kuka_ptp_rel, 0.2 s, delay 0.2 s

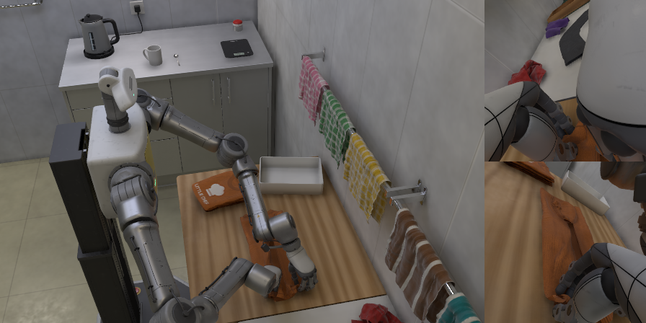R joints 16 75 -51 124 67 -34 -13, 459 -316 17, 0 0 -100, 50 87 0, 13, tips 16 35 134, 25 64 135, 6 64 135, -11 65 131. L joints 73 -6 -94 60 51 -36 41, 575 -318 18, 0 0 -100, -50 87 0, 10, tips 16 -35 134, 25 -60 136, 6 -63 136, -11 -65 131. Torso joints 774. Base. Camera 240 -1277 1400, 12 76 -63, 98 -18 -3

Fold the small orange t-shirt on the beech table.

R: PTP_REL {A1 0.06, A2 -0.10, A3 -0.01, A4 -0.03, A5 -0.07, A6 -0.08, A7 0.07}
R: GRIP(0.0)
R: SET_thumb({thumb_x 0.3, thumb_y 3.4, thumb_z 0.3})
R: SET_index({index_x -0.1, index_y -3.0, index_z 0.4})
R: SET_middle({middle_x 0.0, middle_y -2.9, middle_z 0.3})
R: SET_ring({ring_x 0.0, ring_y -3.1, ring_z 0.1})
L: GRIP(0.0)
L: SET_thumb({thumb_x 0.2, thumb_y -1.6, thumb_z 0.1})
L: SET_index({index_x 0.2, index_y -3.6, index_z 0.2})
L: SET_middle({middle_x 0.0, middle_y 2.9, middle_z -0.4})
L: SET_ring({ring_x 0.0, ring_y 3.2, ring_z 0.1})
